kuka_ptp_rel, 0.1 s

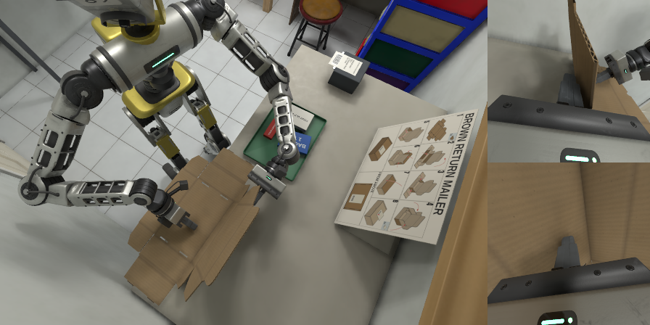R joints 32 62 -45 121 -139 62 -50, 474 -243 875, 62 15 -77, 75 19 64, 0. L joints 58 16 -60 66 -56 43 -72, 563 -85 972, 16 -97 -18, -99 -16 1, 0. Torso joints 393. Base. Camera 646 -188 1702, -25 25 -94, 68 74 1

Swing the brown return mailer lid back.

R: PTP_REL {A1 0.02, A2 0.01, A3 0.01, A4 0.05, A5 0.01, A6 0.05, A7 0.02}
R: GRIP(0.4)
L: PTP_REL {A1 1.00, A2 2.39, A3 -3.55, A4 2.29, A5 -2.28, A6 -4.17, A7 5.02}
